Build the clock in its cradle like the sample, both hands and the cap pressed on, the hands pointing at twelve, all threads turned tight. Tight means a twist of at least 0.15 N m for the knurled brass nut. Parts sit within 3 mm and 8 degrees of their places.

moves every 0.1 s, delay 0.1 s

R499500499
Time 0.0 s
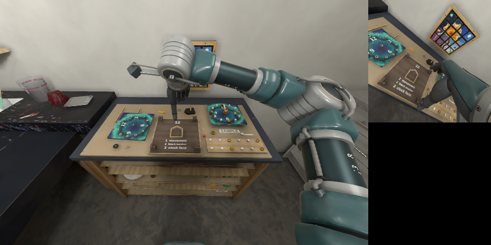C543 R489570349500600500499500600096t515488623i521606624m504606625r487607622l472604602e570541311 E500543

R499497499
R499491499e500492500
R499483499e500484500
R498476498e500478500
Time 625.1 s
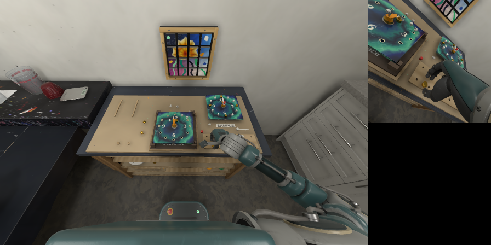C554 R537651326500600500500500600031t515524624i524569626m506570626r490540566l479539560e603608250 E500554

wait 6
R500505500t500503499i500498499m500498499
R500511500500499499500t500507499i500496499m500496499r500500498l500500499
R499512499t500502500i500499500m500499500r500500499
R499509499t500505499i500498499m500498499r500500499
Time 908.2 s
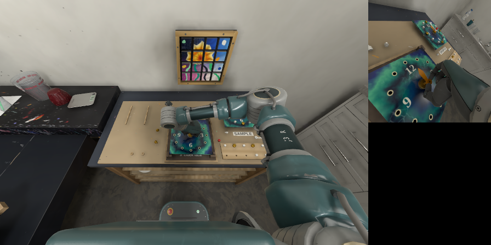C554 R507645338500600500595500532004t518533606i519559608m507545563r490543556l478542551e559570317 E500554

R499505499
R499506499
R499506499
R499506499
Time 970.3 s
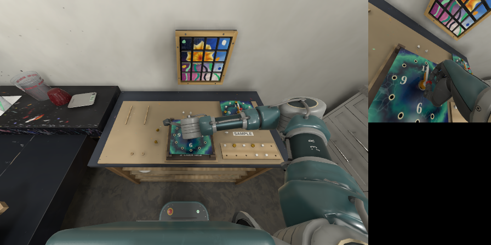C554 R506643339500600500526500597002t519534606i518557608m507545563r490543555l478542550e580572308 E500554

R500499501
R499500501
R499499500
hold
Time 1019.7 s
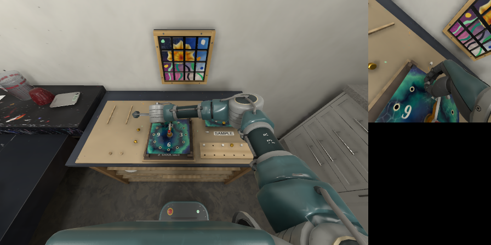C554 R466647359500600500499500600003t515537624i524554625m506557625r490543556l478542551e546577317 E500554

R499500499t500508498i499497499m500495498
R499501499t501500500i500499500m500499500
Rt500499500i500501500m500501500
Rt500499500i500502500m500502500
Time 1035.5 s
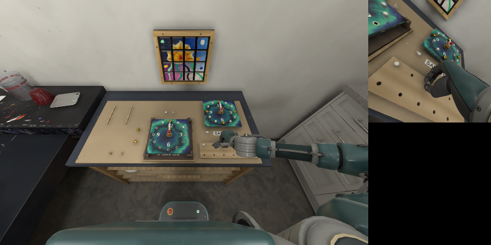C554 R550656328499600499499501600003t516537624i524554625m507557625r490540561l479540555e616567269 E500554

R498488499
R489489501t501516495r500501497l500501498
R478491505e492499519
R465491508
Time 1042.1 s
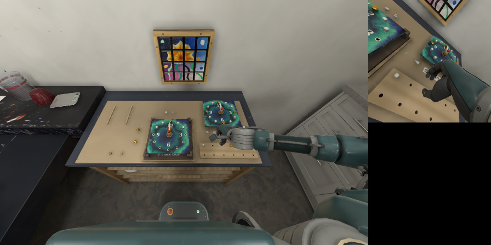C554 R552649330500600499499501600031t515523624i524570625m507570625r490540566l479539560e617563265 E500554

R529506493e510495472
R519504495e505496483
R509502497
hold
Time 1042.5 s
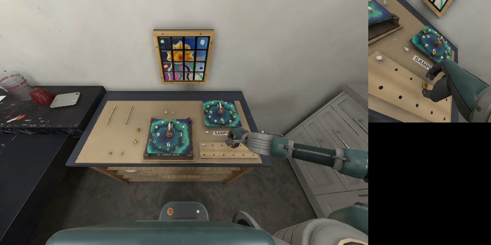C554 R563652328500600499500501600031t515523624i524570625m507570625r490540566l479539560e620562257 E500554

hold
hold
hold
R498504499t500502500i500499500m500499500
R497510499t500507499i500497499m500497499r500500499l500500499
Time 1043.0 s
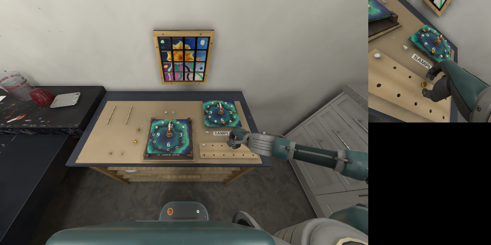C554 R563652328500600499500501600031t515523624i524570625m507570625r490540566l479539560e620562257 E500554

R498512499t500502500i500498500m500498500r499500500l500499500
R499509499t500503500i500498500m500498500
R500504499t500508498i499495499m499496499r500501498l500500498
Rt500502500i500499500m500499500r500501500l500501500
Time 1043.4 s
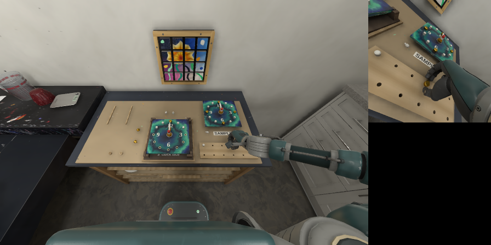C554 R563656327500600499500501600024t516528624i524567625m507567625r490540566l479539560e619563259 E500554

R499500499t499497500r500500501l500500501
Ri500502501m500502501
hold
hold
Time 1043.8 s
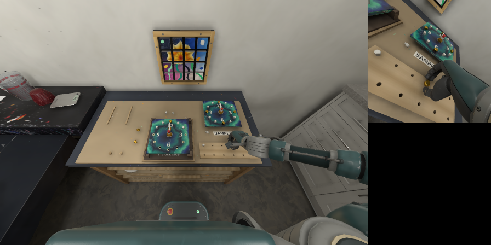C554 R563657328500600499500501600025t515527624i523566626m506567625r490540566l478539560e619564260 E500554

R499500499
R499501499
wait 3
Rt500504501i500494500m500496501
R499500499
Rt500505500i500494500m500495500
R499501498500500500500t500506500i500500499m500493500
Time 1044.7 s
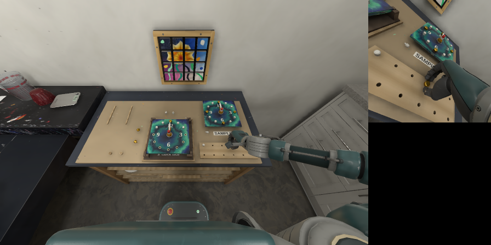C554 R563657328500600500500500600018t515530625i523561626m506565626r490540566l478539560e619564260 E500554

Rt500501500i500501500
Rm500494500
hold
R499501498t501510498i500497499m500496498r500500499l501500499
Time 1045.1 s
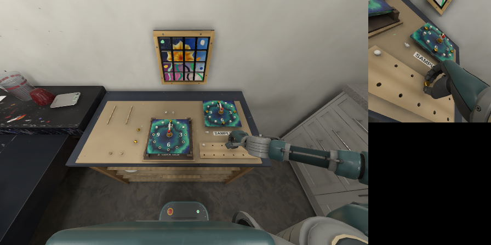C554 R563657328500600500499500600015t515531625i523562626m506560626r490540566l478539560e619564260 E500554

Rt502517495i499494498m500494497r500500497l501500497
Rt502521493i499492497m500492495
Rt501518494r500500497l501500497
Rm499490495r500500497l501501497
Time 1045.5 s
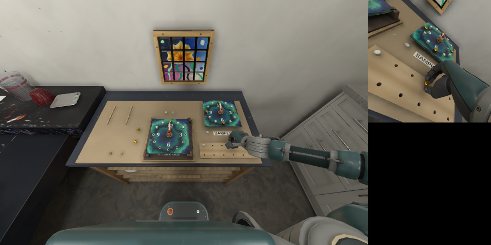C554 R563657328500600500500500600010t515534624i523559625m507559625r490540563l479539557e619564260 E500554

R499499499m499490496
R499497499r500500497l500500498
R499493499l500500498
R499488499r500501497l500500498
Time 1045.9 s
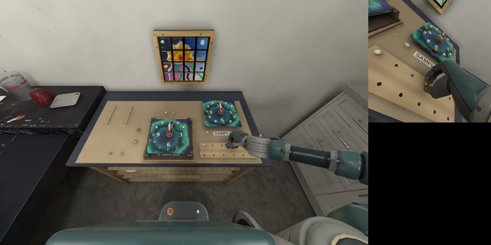C554 R563657327500600500500500600010t515534624i524559625m506559626r490540560l479540554e619564259 E500554

R494488500
R485490502r500501498l500501498
R472492505
R462492507e489505531
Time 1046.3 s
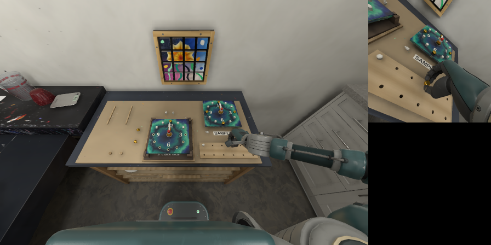C554 R560652328500600500500500600010t515534624i524559625m506559626r490541557l479540552e619563260 E500554

R452491508r500502499l500501499e484505541
R443489510
R437488511
R433489512e461511556
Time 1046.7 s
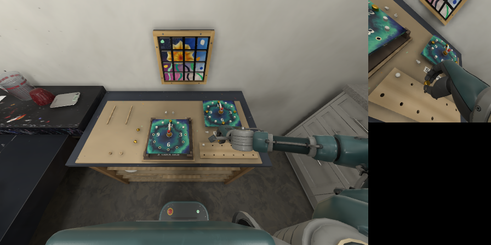C554 R542648332500600500500500600010t515534624i524559625m506559626r490542556l478541551e612566276 E500554

R434489512e456507554
R437488512
R445491509
R454496507
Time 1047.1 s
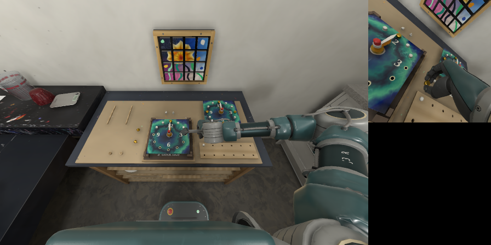C554 R513643337500600500500500600010t515534624i524559625m506559626r490543556l478541551e590571301 E500554

R466501505e470506520
R476503504
R485502502
R493501500
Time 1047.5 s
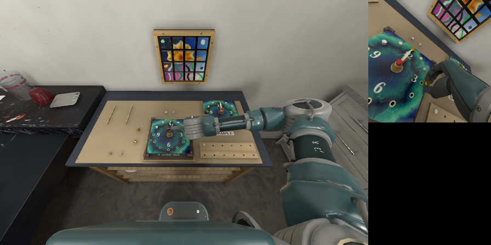C554 R501643339500600500500500600010t515534624i524559625m506559626r490543556l478541551e582572307 E500554

hold
hold
hold
hold
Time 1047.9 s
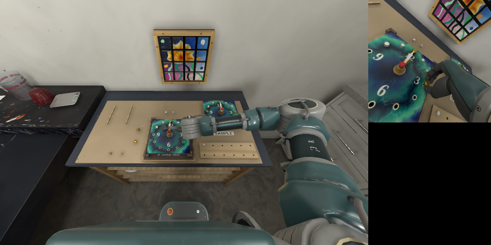C554 R499644339500600500500500600010t515534624i524559625m506559626r490543556l478541551e580573308 E500554

R499502499
R499504500
R499504500
R499503499
R499503498
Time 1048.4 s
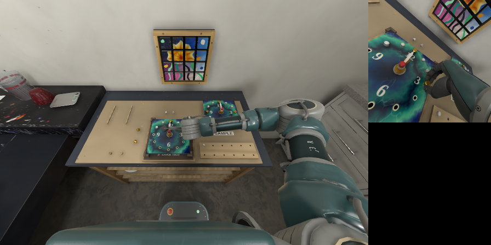C554 R499645340500600500500500600010t515534624i524559625m506559626r490543556l478541551e580574307 E500554

R499504499
R499504499
R499503499
R499502499
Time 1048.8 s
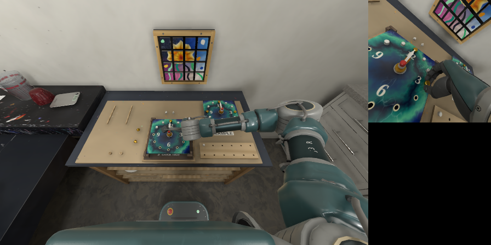C554 R499647340500600500500500600010t515534624i524559625m506559626r490543556l478541551e580575307 E500554

hold
hold
hold
Rt500509497i499497499m500495498
R499500499t500499500i500499500m500499500
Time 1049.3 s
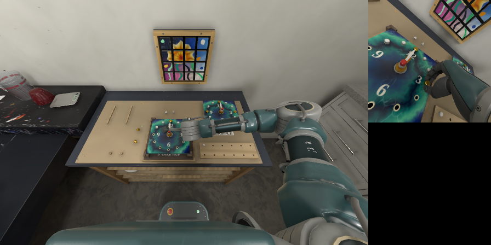C554 R499647340500600500500500600010t515534624i524559625m506559626r490543556l478541551e580575307 E500554

Ri500501500m500501500
Rt500499500i500502500m500502500
R499500499t500499500i500503500m500503500
Rt500498500i500503500m500503500
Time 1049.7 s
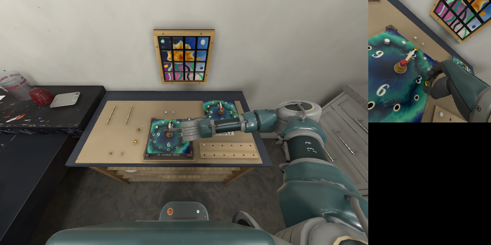C554 R499647340500600500500500600014t515532625i524561625m507561626r490543556l478541551e580575307 E500554

Rt500494499i500507500m500509499r500500503l500499503
Ri500505500m500509499r500499504
R499496499t500496500m500505500r500497504l501498506
R499492499i500501500m500500501r500498505l501499503
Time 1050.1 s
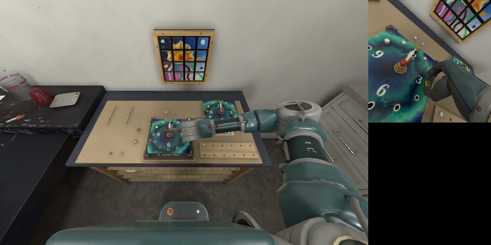C554 R499647339500600500500500600027t515526624i524567625m507570625r490541560l478540554e580575307 E500554

R500489499m500498500r500499505
R501488498r500501503l500500502
R507490495r500500502
R514494492r500500502e515493492
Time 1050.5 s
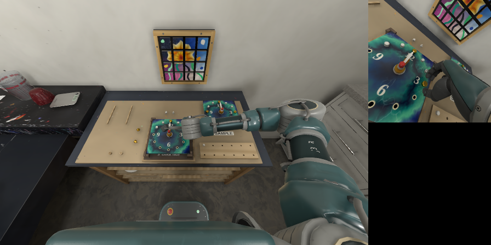C554 R500643339500600500500500600028t515525624i524568625m507568625r490540564l478539557e581573307 E500554

R523500487l500500502e522493487
R528505484
R532511481
R533515481
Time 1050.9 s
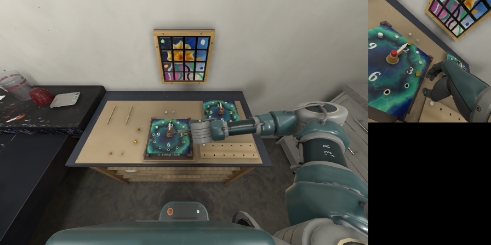C554 R512645333500600500500500600028t515525624i524568625m507568625r490540566l478539559e592572300 E500554

R530515483l501500500
R525513486e521499479
R518510490
R512506493
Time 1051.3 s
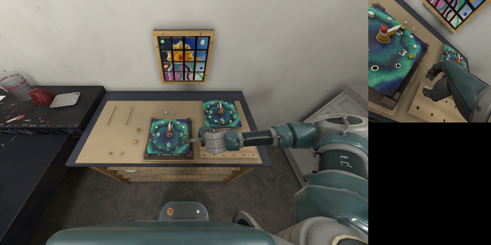C554 R522650328500600500500500600028t515525624i524568625m507568625r490540566l479539559e600572291 E500554

R505503495
hold
R499500499
hold
hold
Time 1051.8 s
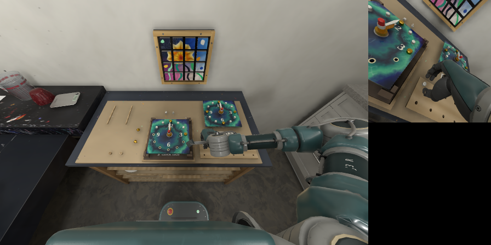C554 R524651327500600500500500600028t515525624i524568625m507568625r490540566l479539559e602573290 E500554

R499506500t500503500i500499500m500498500
R499511501t500504500i500497500m500496500
R499513501
R499510500t500504499i500499500
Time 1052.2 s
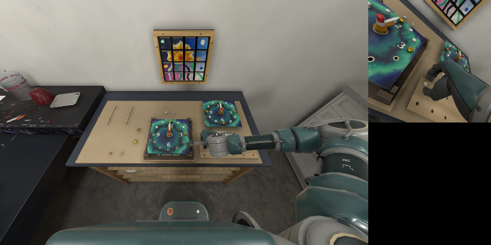C554 R524654327500600500500500600022t515528624i524566625m506565625r490540566l479539559e601574290 E500554

R499506499t500501500
Rt500503499m500499499
Rt501508498i499497499m500496498r500500498l500500498
Rt501510497i499495499m500495498r500500497
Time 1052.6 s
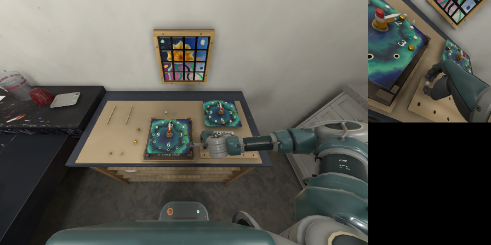C554 R524656327500600500500500600016t515533623i523565625m506563624r490540566l479539559e601575290 E500554

Rl501500497
Rt500501500i500499500m500499500r500500497
Rt499498501i501501501m500500501r500500497l500500498
Rt499497501i501502501l500500498
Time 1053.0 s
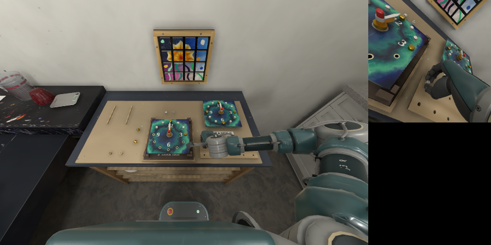C554 R524656327500600500500500600009t516537622i523562624m507561624r491540562l479539556e601575290 E500554

Rt500499500i500501500r499501498l500501498
Rt500506498i499496499m499496499
Rt501512496i499493498m499494498r500501498l500501499
Rt501511497r500501498l500501498
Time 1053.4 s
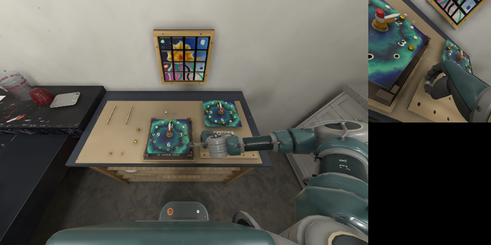C554 R524656327500600500500500600007t516538622i523560624m506560624r490541560l479540554e601575290 E500554

Rm500494498r500501498
Rt500504499i500499500m500496499r500501498l500501498
Rr500501498
R499497499t499505499i500498500
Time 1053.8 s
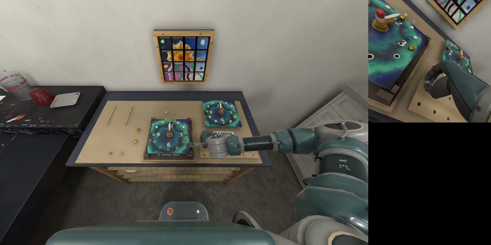C554 R524656327500600500500500600005t516538622i523559624m506559624r490542557l478542552e601575290 E500554

R499495499r499501499
R499491499t500507498i499497499m500495498
R498488499i499497499
R491487500t500508497m500494498
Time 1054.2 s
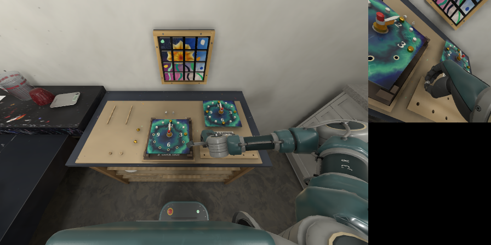C554 R524653327500600500500500600005t516538623i523559624m506559624r490543556l478542551e601574290 E500554

R483487500e490495513
R474485500
R468482500i500497499
R464480500
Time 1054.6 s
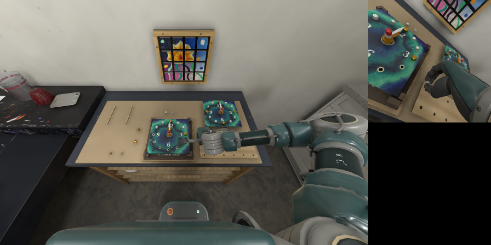C554 R517648328500600500500500600005t516539623i523559624m506559625r490543556l478542551e597573294 E500554

R462481500e470497526
R463490501e470502523
R468500501e471506518
R476505499
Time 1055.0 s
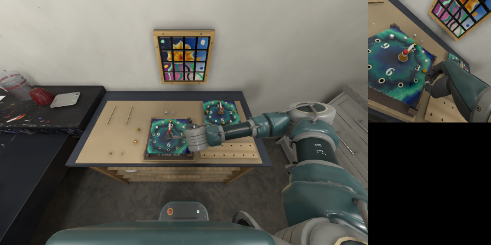C554 R501643328500600500500500600005t516539623i523559624m506559625r490543556l478542551e582574306 E500554

R483503499
R491501499500500500500
hold
R499500499
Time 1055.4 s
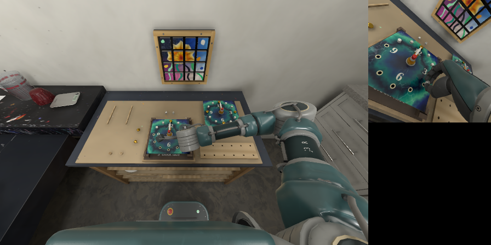C554 R496644328500600500500500600005t516539623i523559624m506559625r490543556l478542551e578576308 E500554

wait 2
Re503508496
Re506520490
Re508531484
R500500500e507534481
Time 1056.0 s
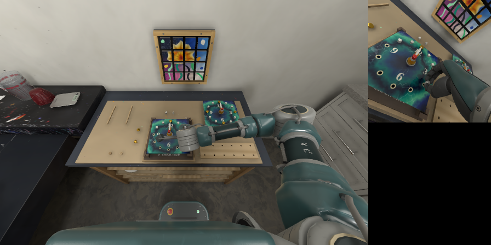C554 R496644328500600500500500600005t516539623i523559624m506559625r490543556l478542551e580583305 E500554

Re504535480
Re502534480
Re500533479
Re499532478
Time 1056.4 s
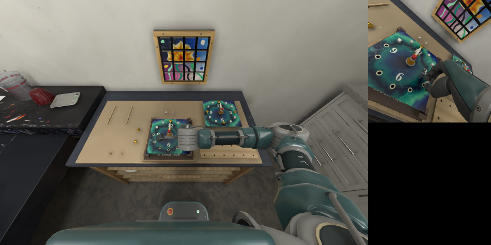C554 R496644328500600499500501600005t516539623i523558624m506559625r490543556l478542551e580594299 E500554

R499500499501499500500e497531478
Re495530478
Re495521484
hold
